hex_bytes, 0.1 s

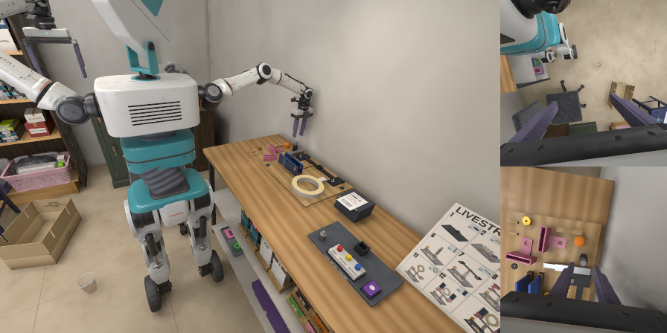R 335 593 1266, 0 100 -1, 88 1 48, 44. L -748 248 966, 0 100 0, -88 0 -48, 128. Base. Camera 720, 3 56 83, 100 -6 0

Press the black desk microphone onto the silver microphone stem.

7FB7FC812800800800A74800800800800800800000800800800
